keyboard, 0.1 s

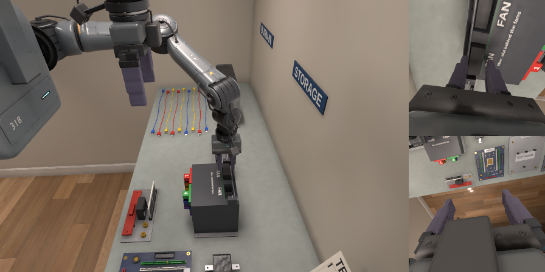R -127 209 466, 0 100 0, 2 0 -100, 94. L 50 621 690, 0 100 0, -100 0 -2, 35. Base. Camera 806, -2 58 82, 100 4 0

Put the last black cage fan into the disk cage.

L> a14 r3 s2
